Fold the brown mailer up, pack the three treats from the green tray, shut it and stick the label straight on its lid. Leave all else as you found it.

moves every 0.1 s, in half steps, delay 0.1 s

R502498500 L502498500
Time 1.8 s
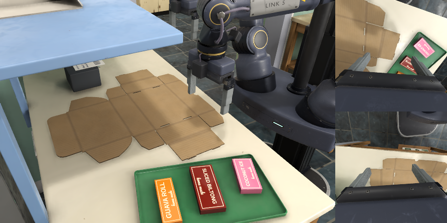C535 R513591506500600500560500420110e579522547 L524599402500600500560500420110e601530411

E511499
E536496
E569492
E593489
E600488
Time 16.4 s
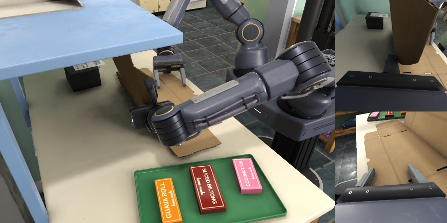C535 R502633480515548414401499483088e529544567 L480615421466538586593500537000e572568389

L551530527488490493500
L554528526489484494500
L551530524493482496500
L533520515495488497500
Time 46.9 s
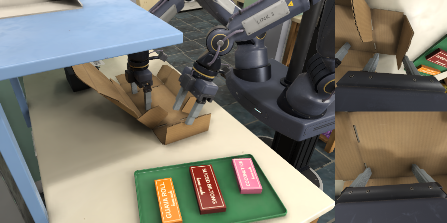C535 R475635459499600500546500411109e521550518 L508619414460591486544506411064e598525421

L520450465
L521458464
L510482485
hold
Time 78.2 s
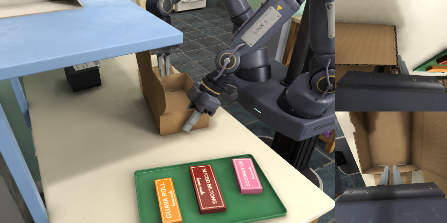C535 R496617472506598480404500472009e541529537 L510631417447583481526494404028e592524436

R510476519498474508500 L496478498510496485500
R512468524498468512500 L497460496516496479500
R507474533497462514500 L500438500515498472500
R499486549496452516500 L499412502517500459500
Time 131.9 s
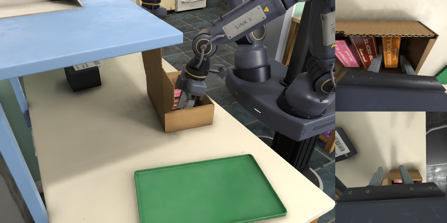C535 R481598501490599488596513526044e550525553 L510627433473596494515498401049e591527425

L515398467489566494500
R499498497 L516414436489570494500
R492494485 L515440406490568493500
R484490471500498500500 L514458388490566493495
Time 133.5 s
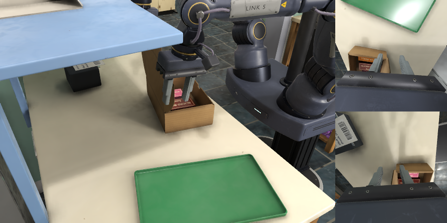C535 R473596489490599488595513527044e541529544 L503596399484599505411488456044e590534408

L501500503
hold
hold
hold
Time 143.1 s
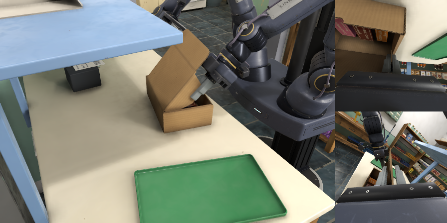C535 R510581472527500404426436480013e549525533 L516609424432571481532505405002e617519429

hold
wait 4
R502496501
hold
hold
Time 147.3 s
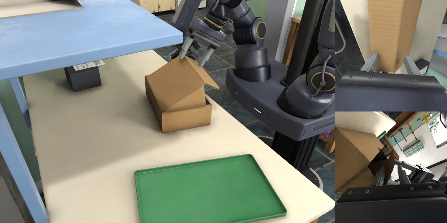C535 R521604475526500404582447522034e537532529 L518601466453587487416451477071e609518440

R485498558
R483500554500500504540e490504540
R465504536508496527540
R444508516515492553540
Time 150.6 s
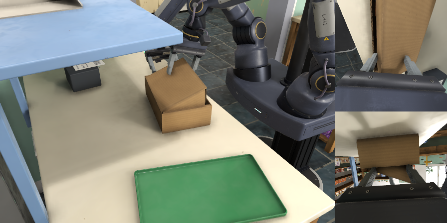C535 R498615477525532409597500526080e533535528 L509612463477597494406476474072e590524440

L511520501509500466500
R501510503 L508520502508500468500
R492496519 L506518501507500470500
R485482533 L504516500508500472500
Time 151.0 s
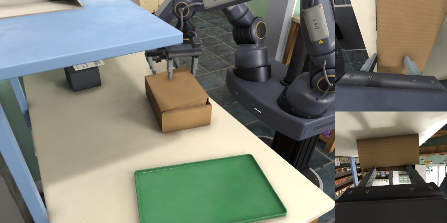C535 R498615477525532409597500526080e533535528 L511614464499600500404499474072e581529440

R490478528504500502500 L506516501507500474500
L506512501507500479500
hold
hold
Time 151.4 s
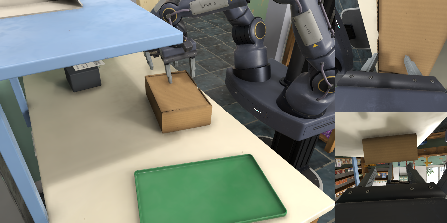C535 R496612482524535409597500526080e534534531 L511616464514599504405515474070e574534440

hold
hold
hold
R501500498
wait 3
R497482532499512472460 L517492489513500505460
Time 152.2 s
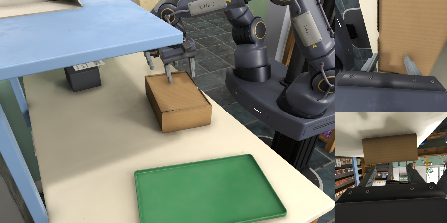C535 R496612482524535409597500526080e534534531 L511616464515599505405516474070e574534440

R490466567497526444460 L526474473527498512460
R479460584496534430460e490506533 L521466439546496524460
R467466571496532430460 L503468412557494534500
R450480553495532432462 L492474390561492539473
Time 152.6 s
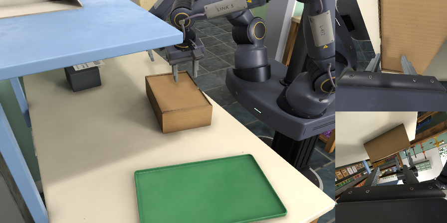C535 R492607494519525405593465509054e533534536 L514611456503596527404510475048e583530429

R433488546496532430500e465530524 L489476388559492538500
R421498535496532430500e462534525 L493484427537494524500
R412502530496532430500 L499492472513498509500
R406506529496534430500 L500496500
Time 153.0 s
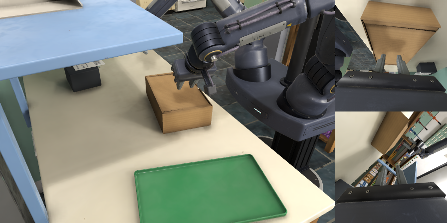C535 R478605503507516402565425492024e527540541 L512607438482581556404498472028e595531409

R404508529496534430500
R405508527498534431500 L502500501500500500500
R404508529496534430500
R412510526496534430500
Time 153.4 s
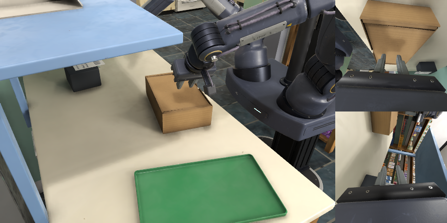C535 R458606509491514401518403484024e520547543 L511607438482581556404498472028e595531409

R419516521498532436500e477534497
R425530513497524453500
R436544505499512477500
R461534502500506491500
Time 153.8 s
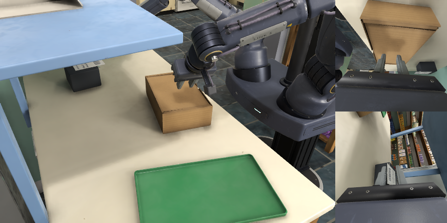C535 R442611513480518404477403487024e514555544 L512607438482581556404498472028e595531409

R487512500
R501498498
hold
hold
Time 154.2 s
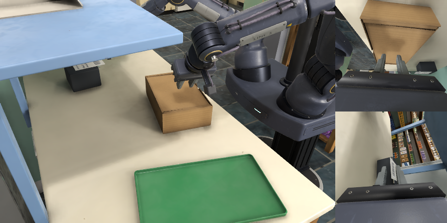C535 R438614513479519404475404487024e511561544 L512607438482581556404498472028e595531409

hold
L503500499
L503502499
hold
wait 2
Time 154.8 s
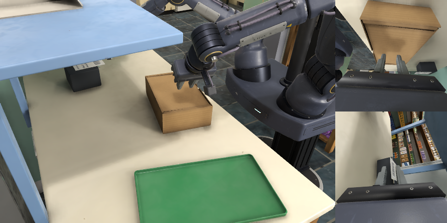C535 R438614513479519404475404487024e511560544 L512608438482581556404498472028e595531409

R487500491
R472500485
R463502480
R466502482
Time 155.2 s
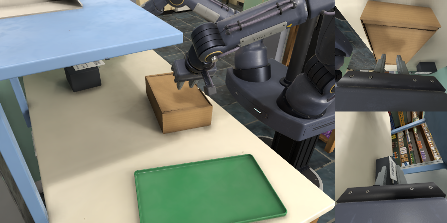C535 R435615511479519404475404487024e510563544 L512608438482581556404498472028e595531409

R480500487
hold
hold
R503498499500500500476
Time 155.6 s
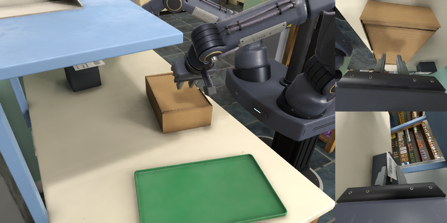C535 R430615509479519404475404487024e508567543 L512608438482581556404498472028e595531409

hold
hold
hold
hold
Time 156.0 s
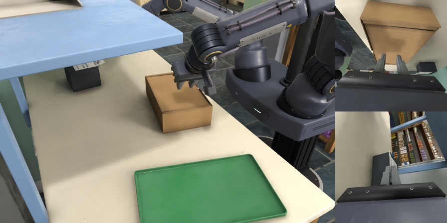C535 R430615509479518404475404487000e508567543 L512608438482581556404498472028e595531409

hold
hold
hold
R506486501
R512466502
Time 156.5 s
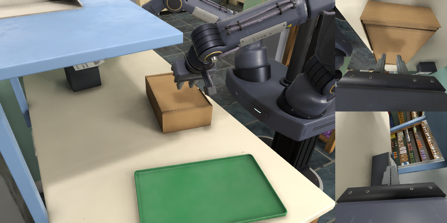C535 R430615509478518404475404487000e508566543 L512608438482581556404498472028e595531409

R524432501e523452491
R538412497e538430488
R564422482500502500500e557410482
R590450466500506500500e571404481
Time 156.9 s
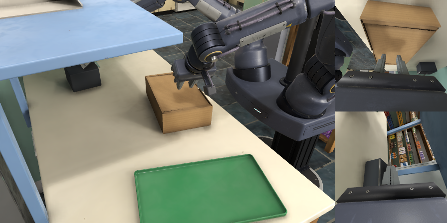C535 R436601508478519404475404487000e513557542 L512608438482581556404498472028e595531409

R605474456500508500500e580406481
R610488449500508500500
R613498449501508498500
R612500450503508499500
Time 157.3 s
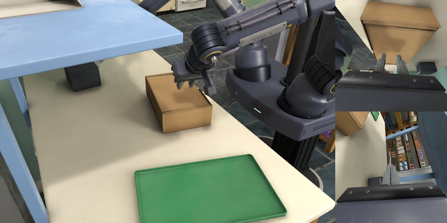C535 R456597499472518406474404489000e529538539 L512608438482581556404498472028e595531409

R613498449503510499500
R611498448500510500500
R614498447500508500500
R612500450501508498500
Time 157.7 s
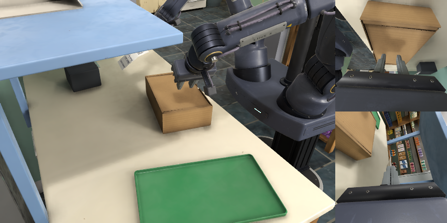C535 R479597489465519408473404491000e547526543 L512608438482581556404498472028e595531409

R609498451501508498500
R611500448501510498500
R599508437503508495500
R586522426504506488500e521492482
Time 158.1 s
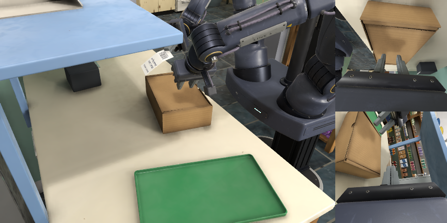C535 R501597478459520411472404492000e561521551 L512608438482581556404498472028e595531409

R560542428506502480500
R540556442507500474500
R523562465509500471500
R515558488508500472500
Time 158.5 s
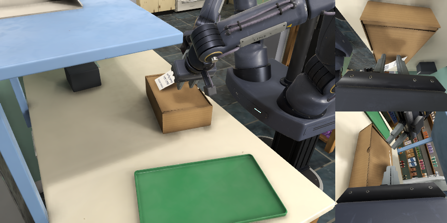C535 R512606465462529412458410489000e562520544 L512608438482581556404498472028e595531409

R508538502505500482500
hold
hold
hold
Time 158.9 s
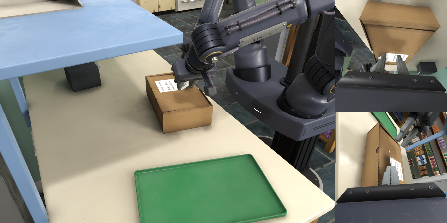C535 R513613464465536413449415486000e558521538 L512608438482581556404498472028e595531409

hold
hold
R503498504
hold
hold
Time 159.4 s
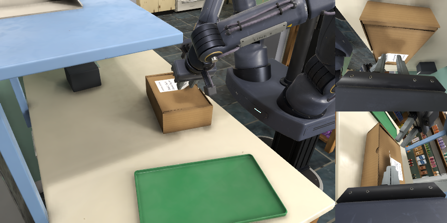C535 R513613464465536413449415486000e559521538 L512608438482581556404498472028e595531409

hold
hold
L473508547
L446520589
L436534604
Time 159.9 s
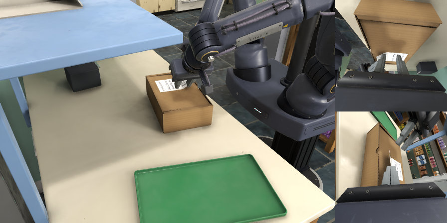C535 R514613465465536414449415486000e559521538 L508609443482581556404498472028e593532410

L447538580
L468534549
R502498501500500500510 L486526522e476510512
R501496498500500500509
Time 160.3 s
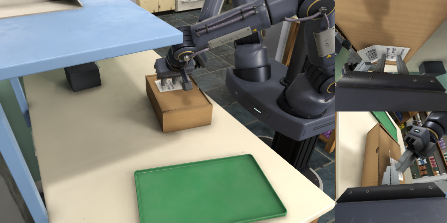C535 R513613465465536414448415486000e559521538 L499615457482581556404498472029e581536415

R502494496
R501494498 L500514504
R501494498
hold
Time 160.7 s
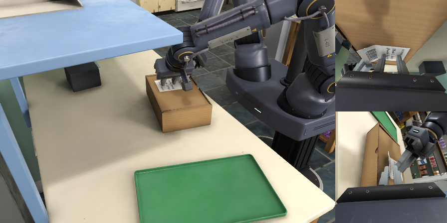C535 R513612465465536414448416486008e559520538 L499615457482581556404498472028e580536415

R504496500
R521494507
R540488514 L501512503
R544484528 L508502502
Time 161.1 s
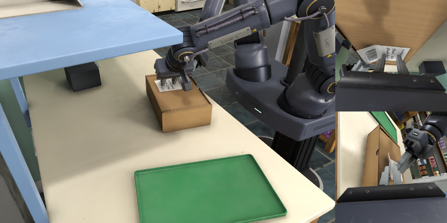C535 R516611465465536414449415486008e560520540 L499615457482581557404498472028e580536415

R536482539500498500522 L517492502
R519476555497490501500 L543492509
R503470567497480501500 L560496515
R492470575500476500500 L548510516
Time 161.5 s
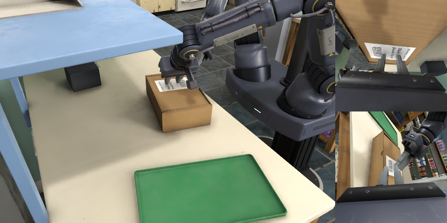C535 R521607474469535412449415485021e567520554 L504615458482581556404498472028e583534415

R490472576503476499500 L521518511
R490474576502476501500 L504516505
R491476572500476500500 L504508502
R495486547501484498500 L507478490
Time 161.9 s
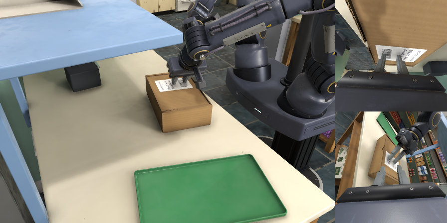C535 R519601490483535408453415476030e574521566 L508616460481581556404497472028e587532415

L515448472
L528438433
L545458402
L552476383
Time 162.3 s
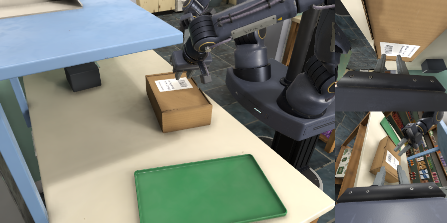C535 R519600494488535407454415473030e575522567 L512607451482581556404497472028e593530414

L551484389
L534490427
hold
hold
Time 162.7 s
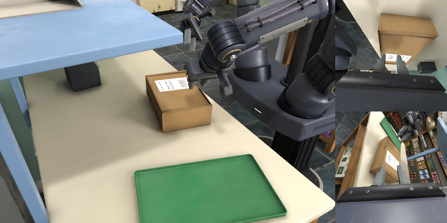C535 R519600494488535407454415473030e575522567 L520604433481581556404497472028e603528409

hold
hold
hold
hold
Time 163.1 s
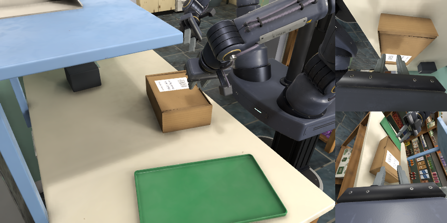C535 R519600494488535407454415473030e575522567 L520604433482581556404498472028e603529409

hold
hold
hold
hold
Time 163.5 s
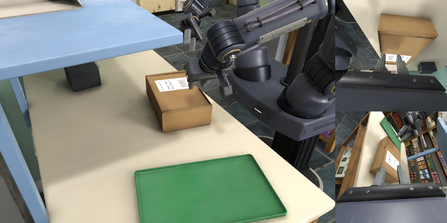C535 R519600494488535407454415473030e575522567 L520605433482581556404498472028e603529409

hold
hold
hold
hold
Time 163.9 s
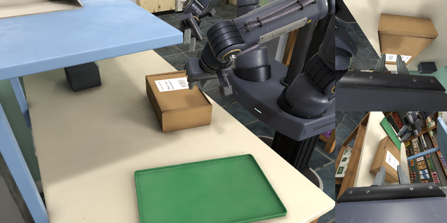C535 R519600494488535407454415473030e575522567 L520605433482581556404498472028e603529409

done
